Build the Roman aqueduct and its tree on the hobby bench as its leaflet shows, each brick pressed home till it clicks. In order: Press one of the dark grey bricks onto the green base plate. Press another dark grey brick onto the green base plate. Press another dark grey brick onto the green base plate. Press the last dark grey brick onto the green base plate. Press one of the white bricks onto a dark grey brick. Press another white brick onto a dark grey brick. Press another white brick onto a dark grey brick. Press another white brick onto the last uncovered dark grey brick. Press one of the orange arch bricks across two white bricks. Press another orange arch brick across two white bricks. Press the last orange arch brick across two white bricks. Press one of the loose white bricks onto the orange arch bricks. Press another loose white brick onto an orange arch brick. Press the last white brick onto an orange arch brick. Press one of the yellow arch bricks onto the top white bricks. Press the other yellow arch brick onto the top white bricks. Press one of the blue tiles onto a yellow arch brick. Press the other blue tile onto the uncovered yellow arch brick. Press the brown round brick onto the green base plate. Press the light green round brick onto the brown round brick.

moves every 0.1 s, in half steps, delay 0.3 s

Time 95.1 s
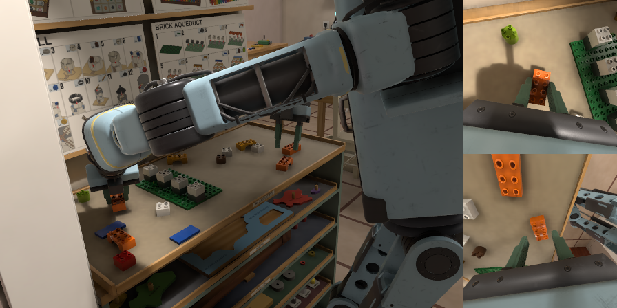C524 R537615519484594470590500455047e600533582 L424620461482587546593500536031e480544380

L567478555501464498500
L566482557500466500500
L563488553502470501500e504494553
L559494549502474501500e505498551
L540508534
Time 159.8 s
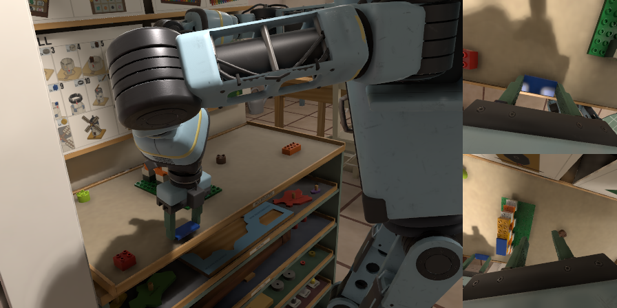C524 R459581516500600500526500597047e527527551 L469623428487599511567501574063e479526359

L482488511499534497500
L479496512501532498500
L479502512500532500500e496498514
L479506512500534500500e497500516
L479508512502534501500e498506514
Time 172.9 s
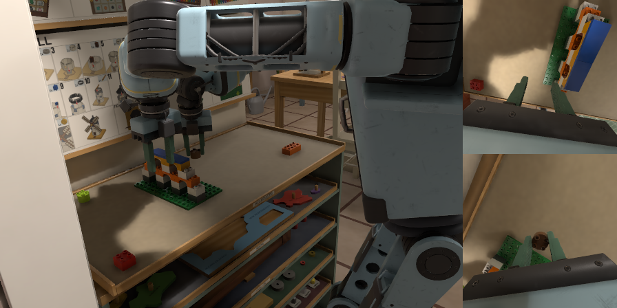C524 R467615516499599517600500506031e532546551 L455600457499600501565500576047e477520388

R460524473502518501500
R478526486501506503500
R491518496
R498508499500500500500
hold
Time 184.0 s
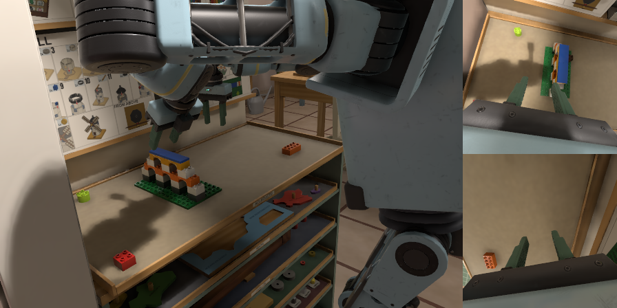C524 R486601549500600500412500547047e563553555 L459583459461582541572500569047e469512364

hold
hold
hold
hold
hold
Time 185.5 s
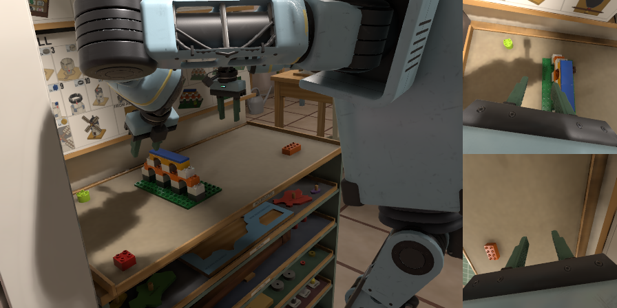C524 R495601556500600500415500553047e572553557 L441594469464583543577500564047e465516375

L406550503e494534546
L411548503e494534550
L417540504e497538549
L437532502e501538540
L459520503502498501500
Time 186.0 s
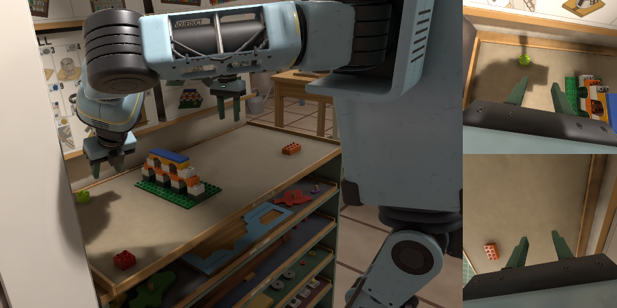C524 R495601556500600500415500553047e572553557 L414608469464583543577500564047e463523386

L479510502
hold
hold
hold
L495514511
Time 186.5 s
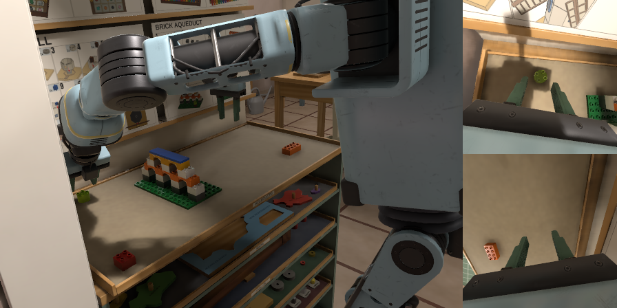C524 R495601556500600500415500553047e572553557 L399616470464582544577499564047e463532395

L490528522
L486538525
L483538523499500502500
L487530518
L491520511
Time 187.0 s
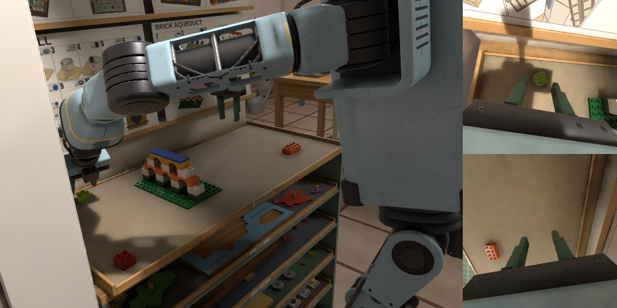C524 R495601556500600500415500553047e572553557 L398618472464582544577499564047e463535399

L494510504
hold
hold
L502500501500500500460
L502500501500500500460
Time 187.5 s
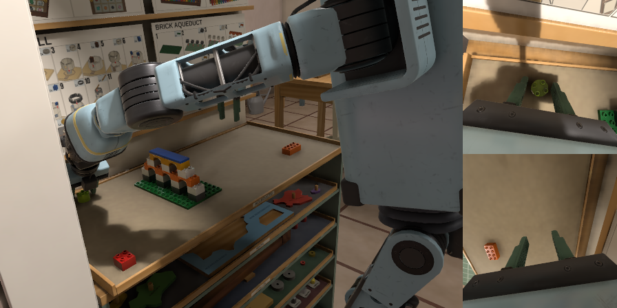C524 R495601556500600500415500553047e572553557 L395625476463582543577500564047e466544407

L500500500500500500460
L498500499500500500468
L500496500
L510472498
L520448496500496500500
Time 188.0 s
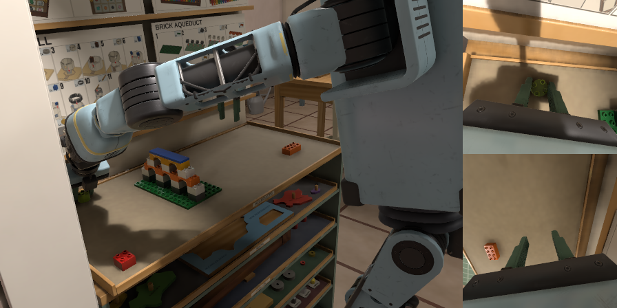C524 R495601556500600500415500553047e572553557 L395625476463582543577500564031e466544407

L532442502499490497500e482422476
L546448510497482492500e488430488
L553452520495476491500e494448495
L558456527495468491500
L562460533494464493500
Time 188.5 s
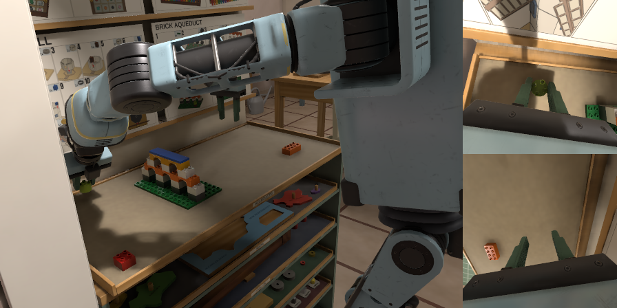C524 R495601556500600500415500553047e572553557 L399616476462582542574500567031e463533402

L561464535494462493500
L563468536495462496500
L562468537497462497500
L562468537496462498500e512474556
L562466537496462498500e515474562
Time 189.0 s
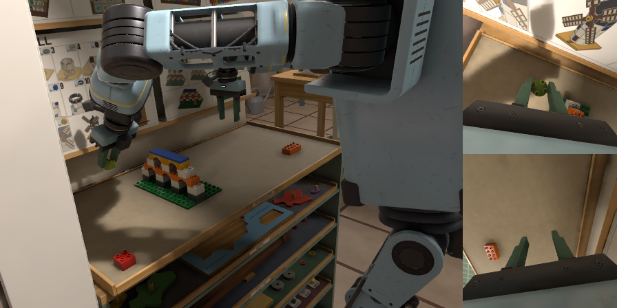C524 R495601556500600500415500553047e572553557 L415604483457587526551499586031e463521406

L565468536497462501500e519480564
L564468538498462504500e521484565
L564478538498462504500e526492569
L565492536498462504500e530502573
L562510537499464506500
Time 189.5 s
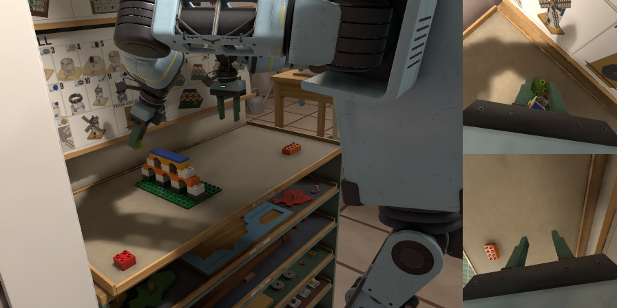C524 R495601556500600500415500553047e572553557 L432595494452587507517501599031e466514420

L553542529498464508500
L537564519499466511500
L521580512500474509500
L511580505501482507500e532558537
L505560503e523540522
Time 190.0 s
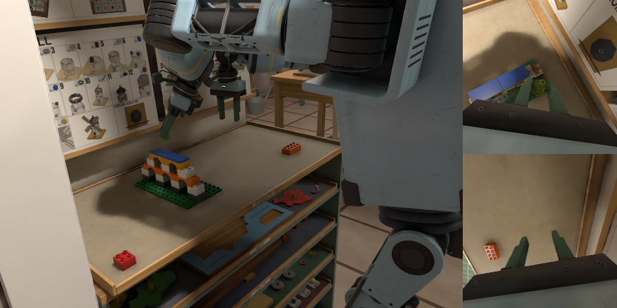C524 R495601556500600500415500553047e572553557 L449596504448584488481502598031e475518440

L502536501e511524509
L500518500
hold
hold
hold
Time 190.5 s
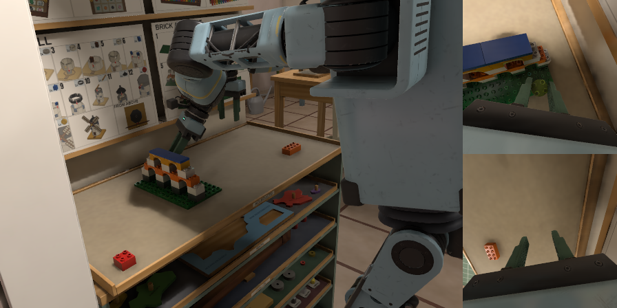C524 R495601556500600500415500553047e572553557 L452614505445581480467500594031e482531449

L497508503492498498500
L492518507485498500500
L495518506489500499500
L499512502496500500500
L503506495
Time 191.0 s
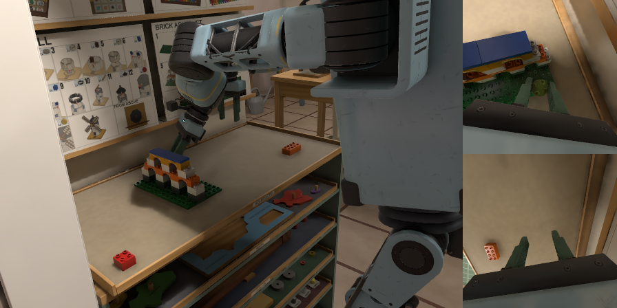C524 R495601556500600500415500553047e572553557 L452615505446581478466503594031e483532450

L506502492
L502502490
L495502491503500499500
L494502493509500500500
L498506495515500500500
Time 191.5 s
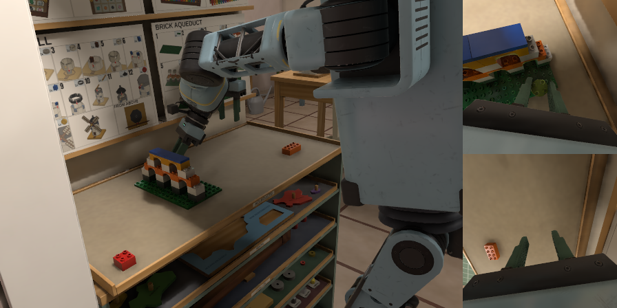C524 R495601556500600500415500553047e572553557 L452618506446580474466508594031e486536453

L497516497511500501500
L497526497
L496524498
hold
L497522497
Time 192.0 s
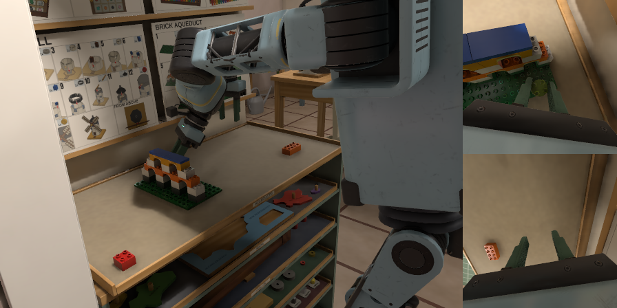C524 R495601556500600500415500553047e572553557 L451618504446582481466500594031e482534449

hold
L497520497
L498512499
L500502500500500500516
L500500500
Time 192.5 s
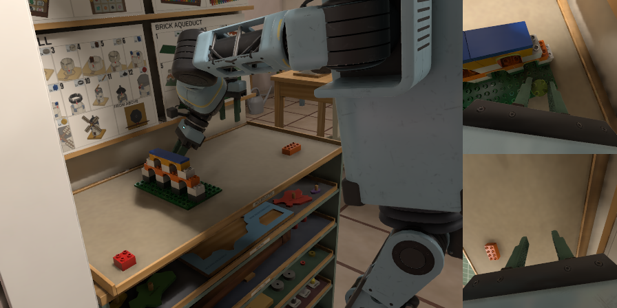C524 R496602556500600500415500553047e572553557 L451619504445581480466500594031e483535449

hold
hold
L504496502
L510476502e496476500
L519450498e487454494
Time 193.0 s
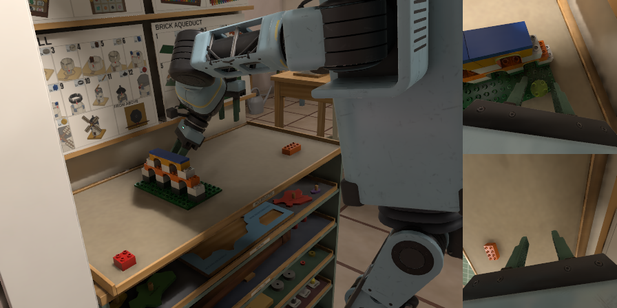C524 R495601556500600500415500553047e572553557 L451619504445581480466500594047e482535449

L530432474e472440474
L539428450498500499523e463434456
L541436431e462438445
L541444420e466444440
L541448415e470448440
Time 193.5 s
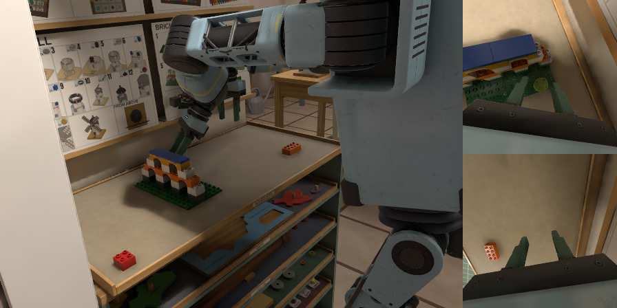C524 R495601556500600500415500553047e572553557 L455609503445581481466499594047e479526447

L542454414e475456440
L543456412e477460439
L542452414e481460441
L540456417499498497500e486466445
L534460425e490470449
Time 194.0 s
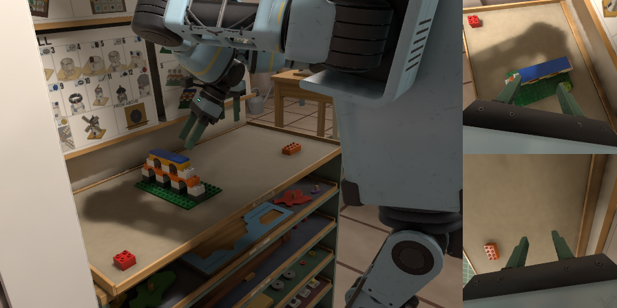C524 R495601556500600500415500553047e572553557 L467593481445581481467500594070e470511431

L527470442
L518482462
L508492482
L503496495
hold
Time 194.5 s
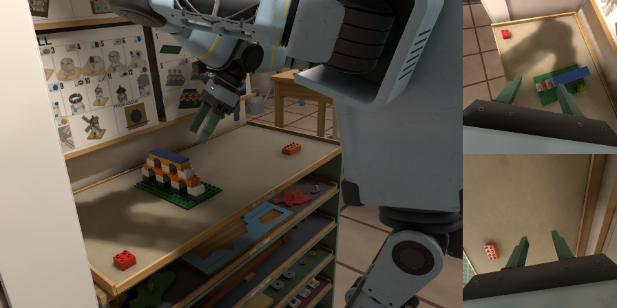C524 R495601556500600500415500553047e572553557 L477581461446582481467499594070e467502416

hold
hold
hold
hold
hold
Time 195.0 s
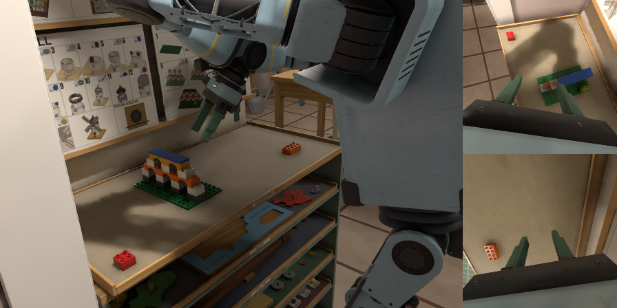C524 R495601556500600500415500553047e572553557 L479580458446582481466500594070e466501414

hold
hold
hold
hold
hold
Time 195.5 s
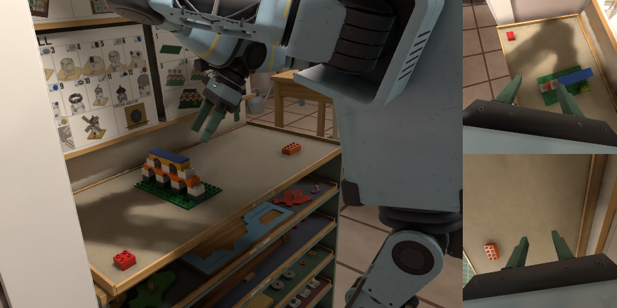C524 R495601556500600500415500553047e572553557 L479580458446582481466500594070e466501414

done
